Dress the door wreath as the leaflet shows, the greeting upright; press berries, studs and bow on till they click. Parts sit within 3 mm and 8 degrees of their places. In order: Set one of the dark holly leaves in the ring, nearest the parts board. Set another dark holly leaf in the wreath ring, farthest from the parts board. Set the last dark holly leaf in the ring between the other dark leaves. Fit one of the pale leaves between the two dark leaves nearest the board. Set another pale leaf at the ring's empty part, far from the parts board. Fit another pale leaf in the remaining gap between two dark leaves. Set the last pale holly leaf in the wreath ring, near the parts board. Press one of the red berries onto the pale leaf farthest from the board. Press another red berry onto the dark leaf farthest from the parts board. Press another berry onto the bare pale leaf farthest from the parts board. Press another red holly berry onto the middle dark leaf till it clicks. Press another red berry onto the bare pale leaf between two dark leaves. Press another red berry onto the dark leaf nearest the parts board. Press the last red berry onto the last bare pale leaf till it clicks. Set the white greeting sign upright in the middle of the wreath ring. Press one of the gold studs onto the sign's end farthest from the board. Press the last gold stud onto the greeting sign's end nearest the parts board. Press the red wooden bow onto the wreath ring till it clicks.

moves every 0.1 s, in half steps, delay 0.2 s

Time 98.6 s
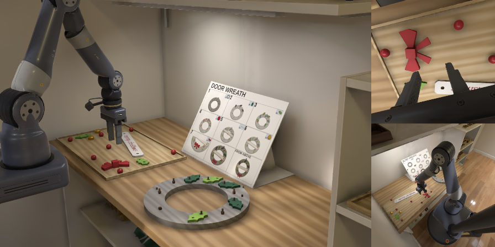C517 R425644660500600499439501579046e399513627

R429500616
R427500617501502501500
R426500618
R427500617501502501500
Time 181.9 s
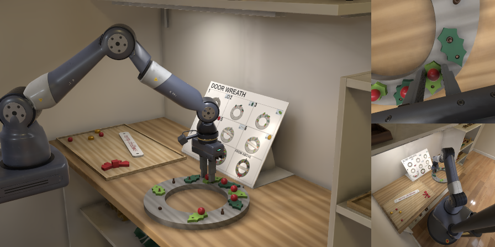C517 R512656597500600500443500582030e448544594

R482446518
R464448541
R443460568
R425476589500500500503
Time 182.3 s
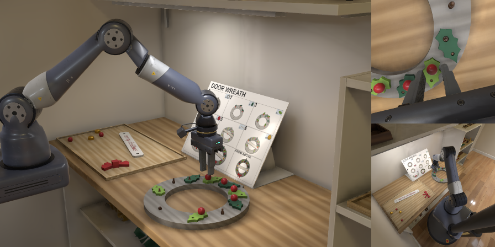C517 R510648600500600500443500582030e443537596

R415490598
R415496598
R415498598
R415498598
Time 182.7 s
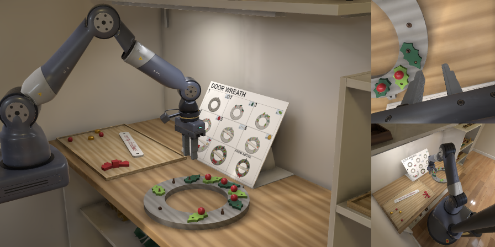C517 R494644619500600500443500582033e433527606

R416498597
R416500597
R415498598
R416498597
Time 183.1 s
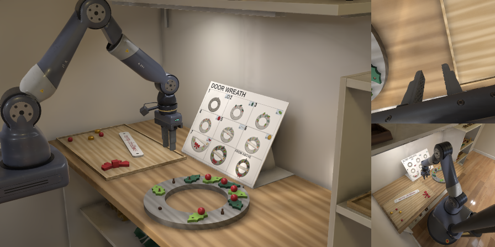C517 R478644638500600500443501582033e426524615

R416498597
R416500597
R417500596
R416500597
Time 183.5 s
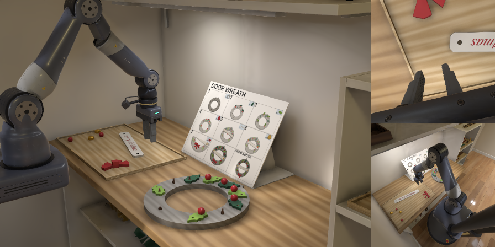C517 R457643662500600500443501582033e414522629

R416498597
R417498598
R416500597
R416500597
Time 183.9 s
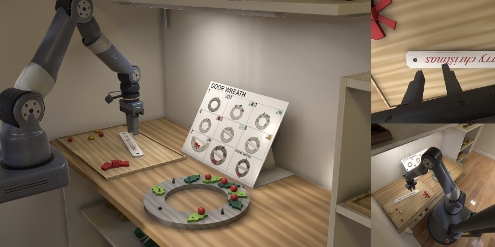C517 R441644681500600500443501582033e407523637

R416500597
R417502596
R423504587
R433508577
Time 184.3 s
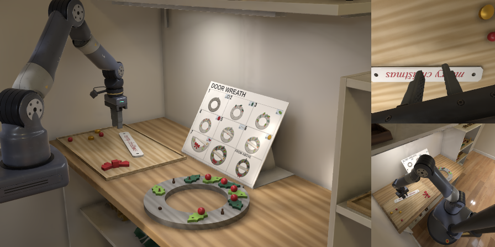C517 R420644705500600499443501582033e395529651

R444512563
R453516552
R467520535
R479524524
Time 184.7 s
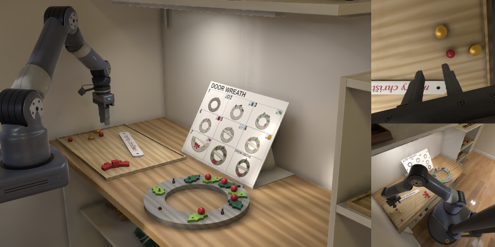C517 R406646722500600499443501582033e389536660

R490520513
R496516504
R500510500
R499506499
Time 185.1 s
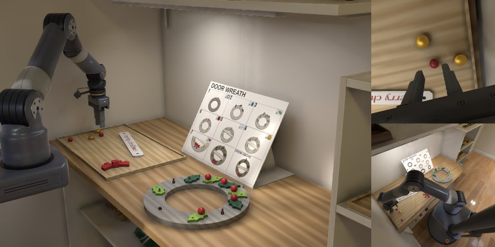C517 R402651727500600500443500582033e387540663

R500502497
hold
hold
hold
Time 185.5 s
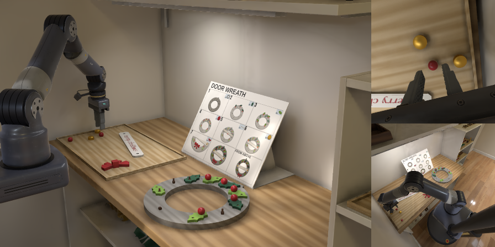C517 R402652727500600500443500582033e388541664

hold
hold
R501498496
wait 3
R499514499
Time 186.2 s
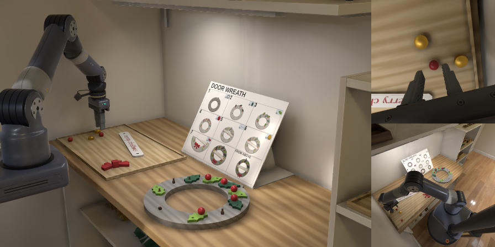C517 R403652727500600500443500582033e388541664

R500530500
R500536500
R501534499
R500524497
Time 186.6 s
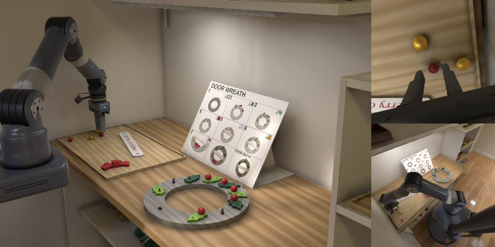C517 R403658727500600500443500582033e388544666

R500512497
hold
R500500497
R500500497500500500484
